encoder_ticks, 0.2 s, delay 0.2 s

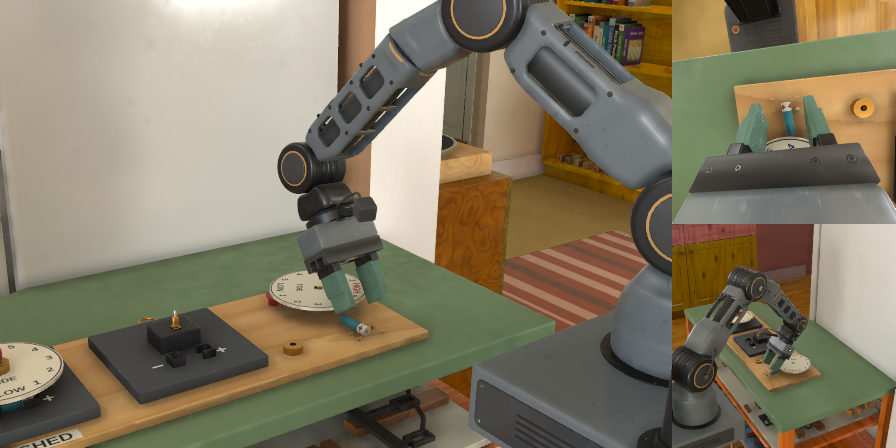R joints -19 45 94 10 75 12, 422 156 63, -57 -2 -82, -3 100 0, 46. Torso joints 504. Base. Camera -388 815 523, 75 -57 -33, -60 -80 2
1834,2557,3114,2161,2906,2182,46,504,0,0,2048

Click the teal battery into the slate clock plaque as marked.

1835,2595,3102,2161,2884,2172,27,504,0,0,2048
